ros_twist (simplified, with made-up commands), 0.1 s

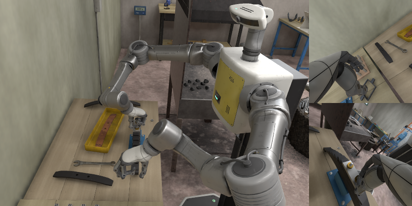R 470 -199 148, 0 -1 -100, -94 -34 0, 3, tips 18 38 122, 19 65 123, 7 48 68, -11 46 61. L 542 195 233, 0 0 -100, -98 18 0, 50, tips 13 -17 134, 26 -84 135, 7 -84 135, -11 -44 72. Base. Camera 624 850 939, -19 -83 -52, -98 19 5

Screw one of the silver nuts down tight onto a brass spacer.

right_twist: {linear: {x: 0.000, y: 0.000, z: 0.000}, angular: {x: -0.03, y: 0.00, z: -2.28}}
right_gripper: {position: 0.000}
right_thumb: {thumb_x: 0.000, thumb_y: 0.000, thumb_z: 0.000}
right_index: {index_x: 0.000, index_y: 0.000, index_z: 0.000}
right_middle: {middle_x: 0.000, middle_y: 0.000, middle_z: 0.000}
right_ring: {ring_x: 0.000, ring_y: 0.000, ring_z: 0.000}
left_twist: {linear: {x: 0.000, y: 0.000, z: 0.000}, angular: {x: 0.00, y: 0.00, z: 0.00}}
left_gripper: {position: 0.050}
left_thumb: {thumb_x: 0.000, thumb_y: 0.000, thumb_z: 0.000}
left_index: {index_x: 0.000, index_y: 0.000, index_z: 0.000}
left_middle: {middle_x: 0.000, middle_y: 0.000, middle_z: 0.000}
left_ring: {ring_x: 0.000, ring_y: 0.000, ring_z: 0.000}
cmd_vel: {linear: {x: 0.000, y: 0.000}, angular: {z: 0.00}}
